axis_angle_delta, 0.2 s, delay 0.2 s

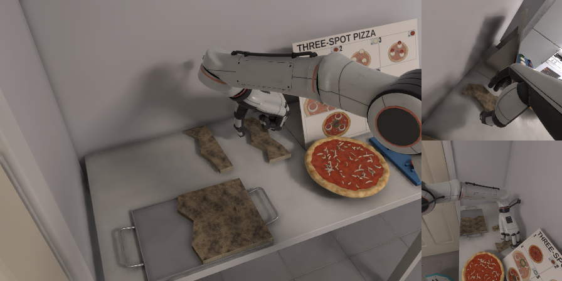R 609 -393 49, 6 -9 -99, -71 -70 2, 76, tips 21 18 177, 34 114 179, 9 115 178, -14 57 94, -30 56 84. Base. Camera 403 384 726, 31 -67 -68, -91 -41 -1

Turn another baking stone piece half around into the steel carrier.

position: -0.2 0.0 -0.3; rotation: 0.74 0.67 -0.03 1.2; gripper: 7.5; thumb: 0.0 0.0 0.0; index: 0.0 0.0 0.0; middle: 0.0 0.0 0.0; ring: 0.0 0.0 0.0; little: 0.0 0.0 0.0
